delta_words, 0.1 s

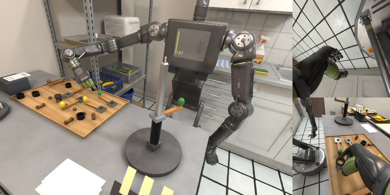R -279 418 787, 42 89 21, 47 -1 -88, 16, tips 15 25 124, 15 68 125, 7 44 67, -10 40 60, -21 40 54. L 512 865 702, 45 49 74, -13 -79 60, 50, tips 15 -14 125, 21 -79 126, 4 -80 125, -12 -80 122, -28 -82 109. Base. Camera 1327, 4 51 86, 100 -7 0

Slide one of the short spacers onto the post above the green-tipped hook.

R right 16 up 37 near 21 tipnear 1 cw 1 close 15t501512497i502487497m500500498r500501498l500501498 L right 0 tipaway 0 close 1t500501500i500500500m500501500r500500500l500500500
